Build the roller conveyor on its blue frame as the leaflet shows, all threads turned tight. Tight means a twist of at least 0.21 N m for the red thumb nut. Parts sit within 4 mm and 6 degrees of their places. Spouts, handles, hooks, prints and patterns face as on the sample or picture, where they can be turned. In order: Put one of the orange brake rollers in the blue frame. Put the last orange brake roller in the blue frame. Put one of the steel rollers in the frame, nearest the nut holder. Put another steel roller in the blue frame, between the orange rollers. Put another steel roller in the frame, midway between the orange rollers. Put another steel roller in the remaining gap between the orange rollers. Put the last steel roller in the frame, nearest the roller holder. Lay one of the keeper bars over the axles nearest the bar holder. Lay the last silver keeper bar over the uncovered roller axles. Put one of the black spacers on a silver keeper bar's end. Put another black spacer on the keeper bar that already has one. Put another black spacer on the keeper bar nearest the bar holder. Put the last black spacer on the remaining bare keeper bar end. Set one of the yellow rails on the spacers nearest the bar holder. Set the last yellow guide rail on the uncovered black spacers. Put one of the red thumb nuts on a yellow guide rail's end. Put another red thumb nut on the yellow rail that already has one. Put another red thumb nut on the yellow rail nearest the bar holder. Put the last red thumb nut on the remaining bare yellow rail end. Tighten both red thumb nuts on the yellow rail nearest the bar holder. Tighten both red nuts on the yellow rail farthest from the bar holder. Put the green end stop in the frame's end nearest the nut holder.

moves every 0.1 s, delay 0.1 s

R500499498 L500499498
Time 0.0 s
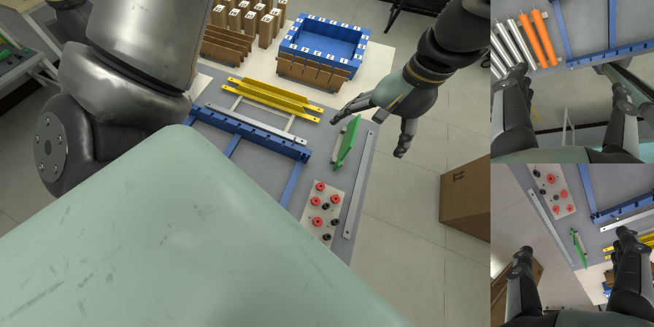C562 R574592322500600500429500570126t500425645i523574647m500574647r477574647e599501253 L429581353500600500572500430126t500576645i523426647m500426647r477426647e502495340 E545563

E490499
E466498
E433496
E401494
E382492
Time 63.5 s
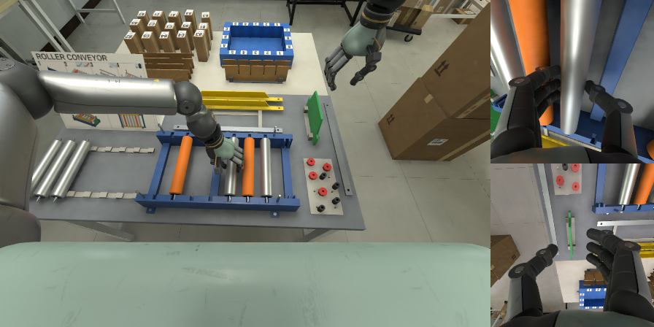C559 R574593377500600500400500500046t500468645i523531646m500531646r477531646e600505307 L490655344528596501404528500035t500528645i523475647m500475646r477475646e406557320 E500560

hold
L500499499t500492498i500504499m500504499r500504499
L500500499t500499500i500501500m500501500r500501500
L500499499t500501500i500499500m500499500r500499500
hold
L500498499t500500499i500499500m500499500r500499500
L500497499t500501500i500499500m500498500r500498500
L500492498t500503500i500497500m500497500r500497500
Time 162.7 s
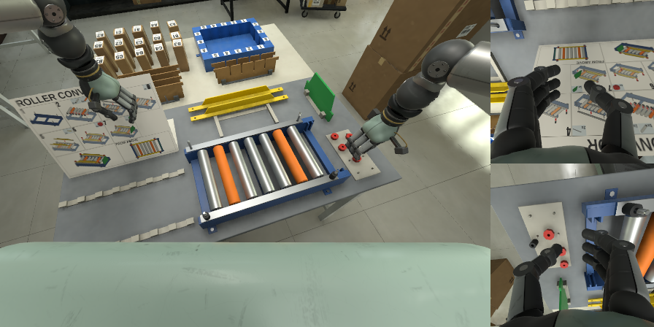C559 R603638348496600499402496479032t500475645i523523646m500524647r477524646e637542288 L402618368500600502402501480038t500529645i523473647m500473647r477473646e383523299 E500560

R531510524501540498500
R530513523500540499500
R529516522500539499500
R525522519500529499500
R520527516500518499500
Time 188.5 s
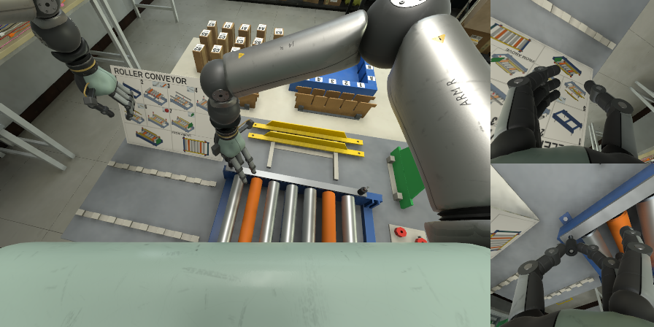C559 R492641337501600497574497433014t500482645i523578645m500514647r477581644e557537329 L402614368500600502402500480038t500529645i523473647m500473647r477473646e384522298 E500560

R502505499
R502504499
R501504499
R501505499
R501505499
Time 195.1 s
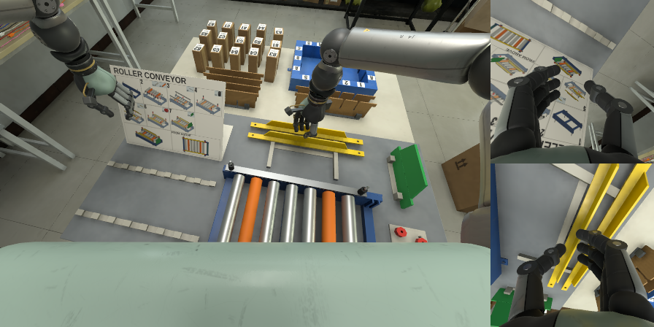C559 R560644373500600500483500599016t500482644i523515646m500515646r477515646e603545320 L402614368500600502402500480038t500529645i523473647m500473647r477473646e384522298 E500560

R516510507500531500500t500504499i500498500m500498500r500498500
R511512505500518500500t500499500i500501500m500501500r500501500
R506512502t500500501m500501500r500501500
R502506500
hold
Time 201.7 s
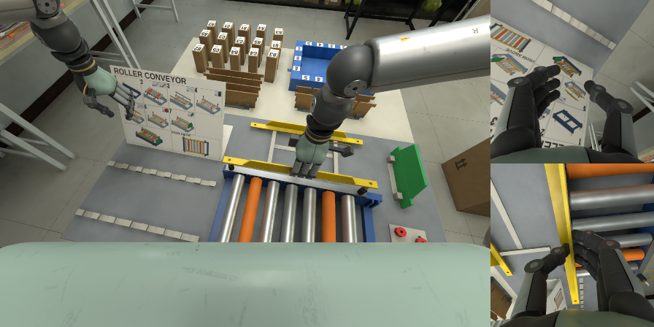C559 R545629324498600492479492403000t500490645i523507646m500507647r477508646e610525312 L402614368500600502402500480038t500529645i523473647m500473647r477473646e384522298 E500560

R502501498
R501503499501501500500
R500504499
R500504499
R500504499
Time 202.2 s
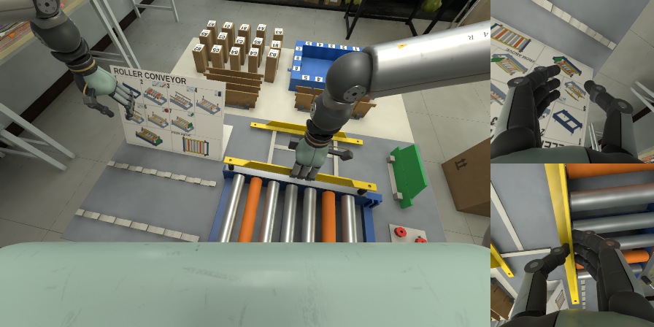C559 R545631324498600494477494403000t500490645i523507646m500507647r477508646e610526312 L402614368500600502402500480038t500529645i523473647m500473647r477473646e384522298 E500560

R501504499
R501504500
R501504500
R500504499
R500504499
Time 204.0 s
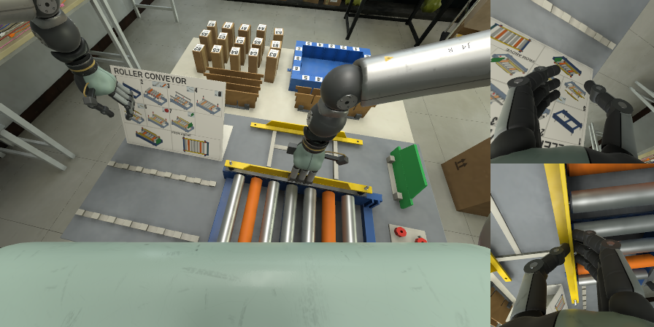C559 R545637324498600494477494403003t500488646i523508647m500509647r477509647e610530314 L402614368500600502402500480038t500529645i523473647m500473647r477473646e384522298 E500560

R501497499
R500493499t500495500i500505500m500505500r500505500
R500488500t500494500i500506500m500506500r500506500
R502484502t500496500
R504483507r500502500e502488495
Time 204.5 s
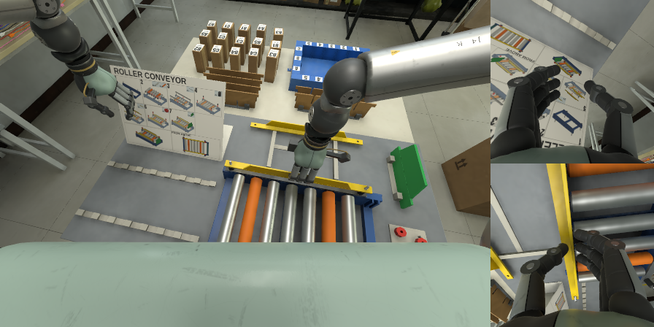C559 R545633324498600494477494403012t500484645i523513646m500514647r477514646e610528313 L402614368500600502402500480038t500529645i523473647m500473647r477473646e384522298 E500560

R507488518e502490496
R512495531501499500500
R515502540
R517506544501500499500
R517508544502500499500
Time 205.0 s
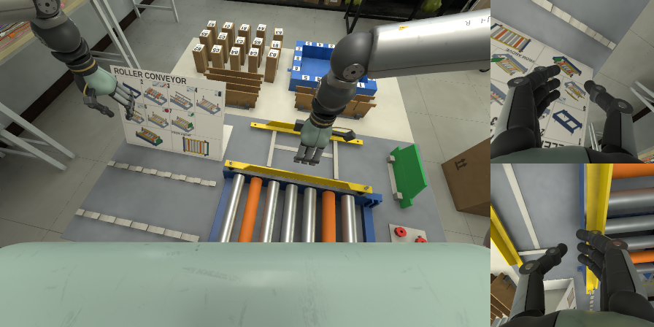C559 R551630340498600495478494403015t500483645i523515646m500516647r477515646e611526312 L402614368500600502402500480038t500529645i523473647m500473647r477473646e384522298 E500560

R517509544e491505508
R517511544502500500500e487506510
R516512544
R516512543502499500500
R516512544e484520514
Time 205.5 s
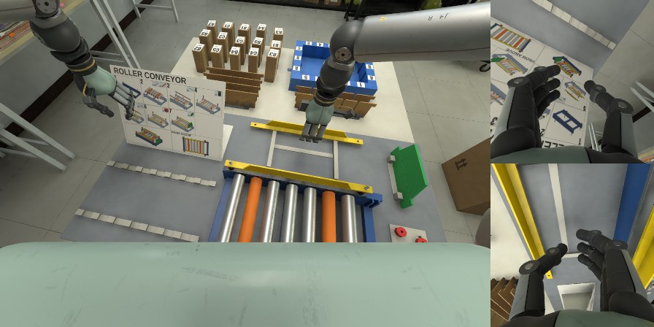C559 R560636365499600497478497402015t500483645i523515646m500516647r477515646e605529316 L402614368500600502402500480038t500529645i523473647m500473647r477473646e384522298 E500560

R516514543502500499500
R517517542502500499500
R514518537
R511519530502500500500e479526512
R506516517e488524508
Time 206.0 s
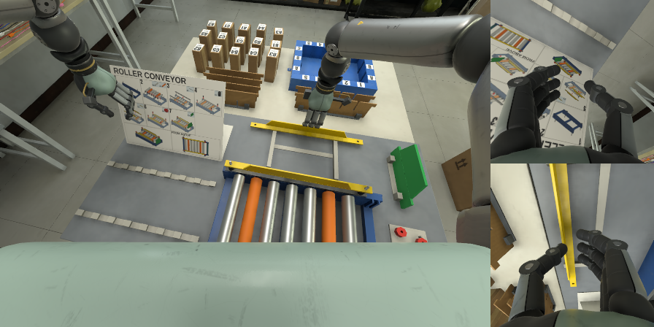C559 R568645387500600498479498402015t500483645i523515646m500516647r477515646e594539324 L402614368500600502402500480038t500529645i523473647m500473647r477473646e384522297 E500560

R504513505
R502506500
hold
R500499499
hold
R500500498
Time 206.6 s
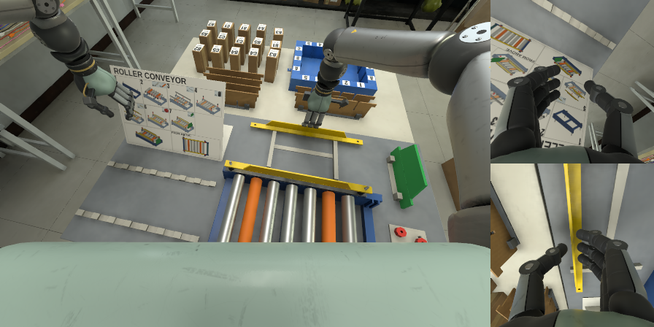C559 R570650391500600500479500402015t500483645i523515646m500516647r477515646e591546326 L402614368500600502402500480038t500529645i523473647m500473647r477473646e384522298 E500560

R500504498501500500500
R500509499
R501513499
R501515499500500499500t500502500i500499500m500498500r500499500
R500514499t500505500i500496500m500495500r500496500
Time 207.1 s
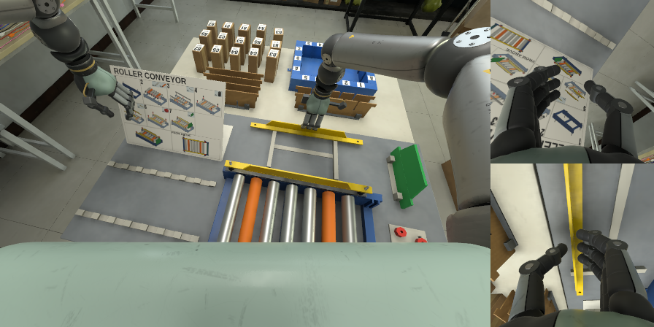C559 R569654391500600500479500402015t500483645i523515646m500516647r477515646e590549326 L402614368500600502402500480038t500529645i523473647m500473647r477473646e384522298 E500560

R500510499m500495500r500496500
R500505498t500505500i500496500m500494500r500495500
R500502498t500505500i500496500m500494500r500495500
Rt500505500i500496500m500494500r500495500
Rt500501500i500495500m500499499r500495500
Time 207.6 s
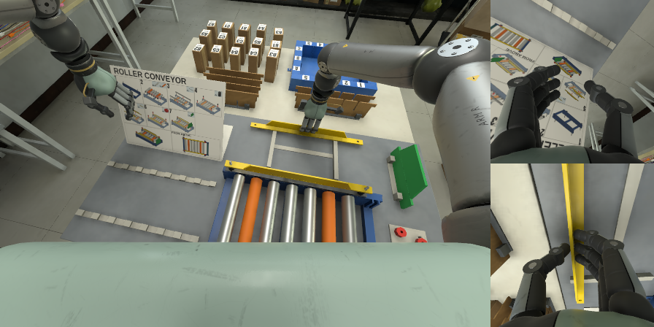C559 R569659391501600500479500402003t500489645i523510646m500510647r477510647e588552326 L402614368500600502402500480038t500529645i523473647m500473647r477473646e384522298 E500560

Rt500504498i500499499m500496498r500498499
Rt500512494i500495497m500492496r500495497
R501499499t500520489i500491496m500488495r500491495
R501494499t500522488i500490495m500487494r500489495
R501488498i500490496
R501478498t500520489
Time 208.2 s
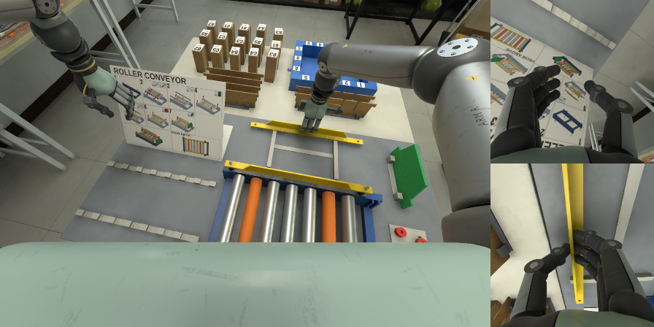C559 R569659391501600500479500402000t500491644i523508646m500508647r477508646e588552326 L402614368500600502402500480038t500529645i523473647m500473647r477473646e384522297 E500560

R500467499
R501456499
R500451498
R500449498
R500449498
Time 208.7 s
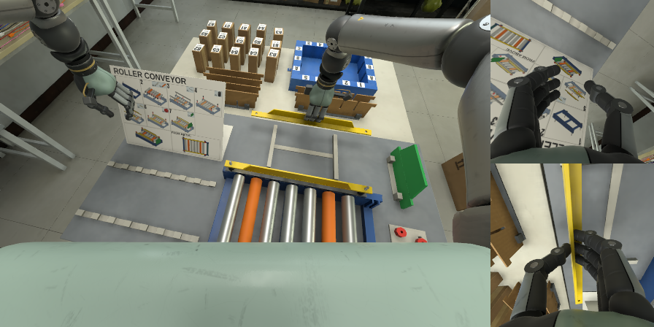C559 R569641391501600501479501402000t500491644i523509646m500508647r477508646e592541324 L402614368500600502402500480038t500529645i523473647m500473647r477473646e384522297 E500560

R500456499e496476496
R500464499e493481498
R500475498e494488499
R500484499e495495500
R501493498e495499501
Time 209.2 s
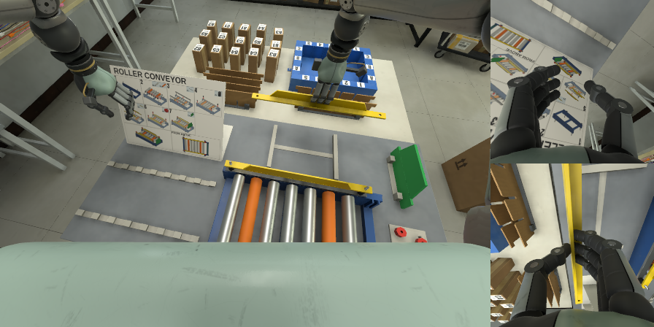C559 R569620391500600501479501402000t500491644i523509646m500508647r477508646e593529322 L402614368500600502402500480038t500529645i523473647m500473647r477473646e384522298 E500560

Re496500501
hold
hold
hold
hold
hold
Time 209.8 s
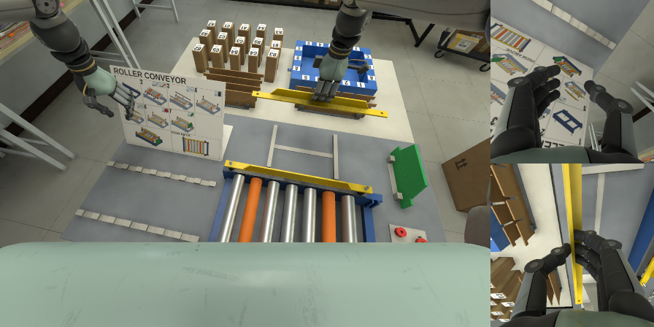C559 R569618391500600501479501402000t500491644i523509646m500508647r477508646e593528322 L402614368500600502402500480038t500529645i523473647m500473647r477473646e384522297 E500560

R500499498
hold
R500498498
hold
Ri500489495m500487495
B497500499
B488502495
B475503490
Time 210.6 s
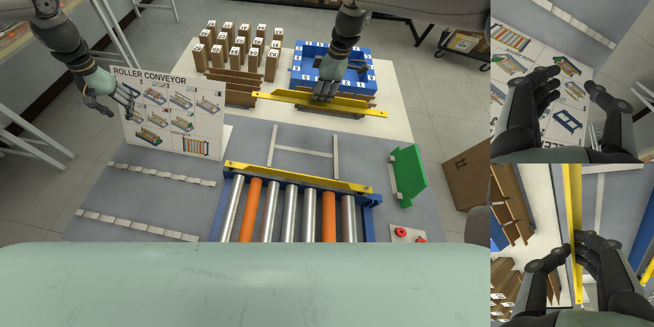C559 R569618391501600500479500402000t500491644i523509646m500508647r477508646e593528321 L402614368500600502402500480038t500529645i523473647m500473647r477473646e384522297 E500560

B462505485
R500494493501500501500 B452506481
B444507478
B440508476
B440508475
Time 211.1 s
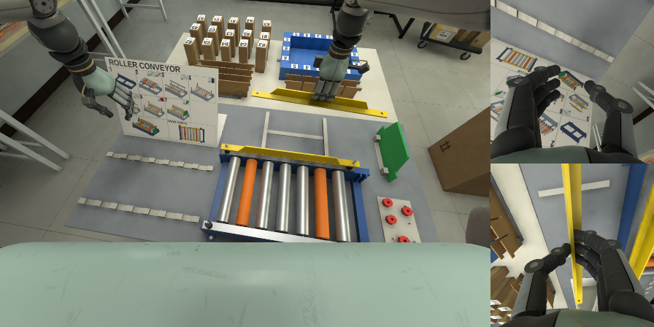C559 R569618390500600501479501402000t500491644i523509646m500508647r477508646e593527321 L402614367500600502402500480038t500529645i523473647m500473647r477473646e383522296 E500560

B442508476
R500500501 B445508477
B452507480
B461505484
B472503489
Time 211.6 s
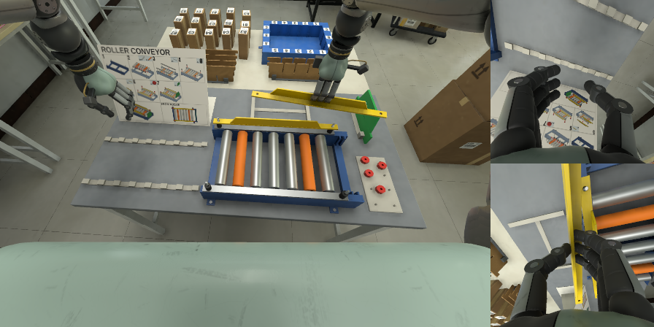C559 R569618391500600501479501402000t500491644i523509646m500508647r477508646e593528323 L402614369500600502402500480038t500529645i523473647m500473647r477473646e384522299 E500560

B485502494
hold
hold
hold
hold
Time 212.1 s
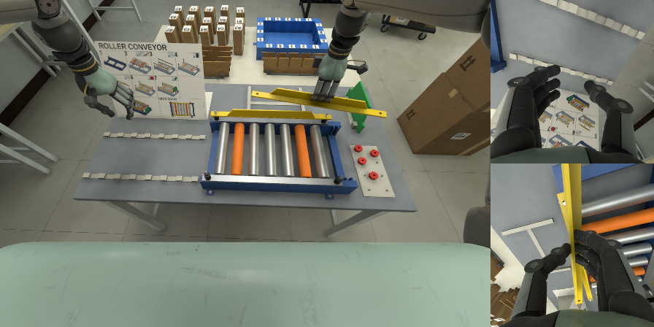C559 R569619391500600500479500402000t500491644i523509646m500508647r477508646e592528322 L402615369500600502402500480038t500529645i523473647m500473647r477473646e384522298 E500560

hold
hold
hold
Rt500519490m500487494
hold
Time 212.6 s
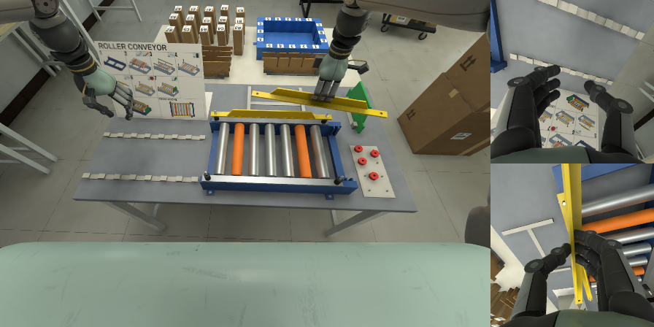C559 R569618391500600501479501402000t500491644i523509646m500508647r477508646e593528322 L402614368500600502402500480038t500529645i523473647m500473647r477473646e383522298 E500560

hold
R498498493
R494497488
R488498480500499500500
R483500472
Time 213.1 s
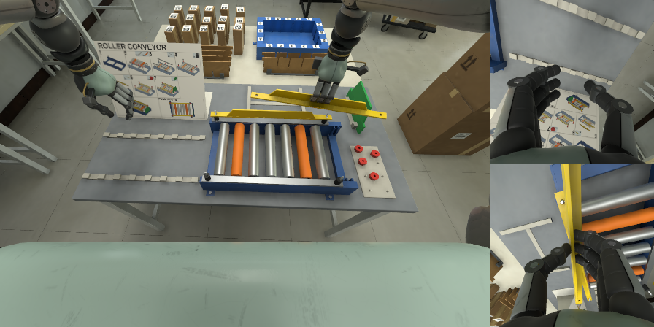C559 R568618389500600501479500402000t500491644i523508646m500508647r477508646e594528321 L402614368500600502402500480038t500529645i523473647m500473647r477473646e383522297 E500560

R477501463498497500500e509494494
R473500458497496500500e505489494
R471500455497496500500e504492495
R472501455497496501500e503497497
R472501456498496501500e501499499
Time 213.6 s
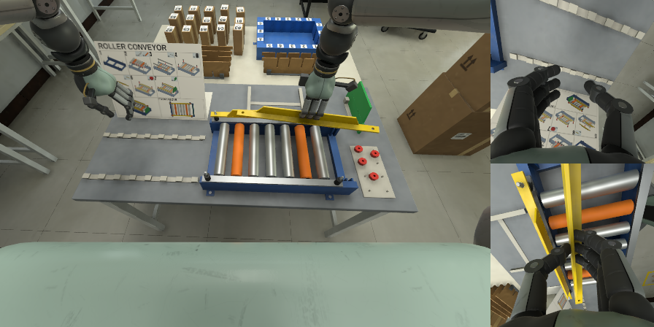C559 R554619369500600498485498401000t500491644i523508646m500508647r477508646e600524317 L402614368500600502402500480038t500529645i523473647m500473647r477473646e384522298 E500560

R471501455498497500500e498500501
R471502455498497500500e495501503
R471503455497497500500e492502505
R472505456497496500500e488503507
R473507458497496500500e486503508
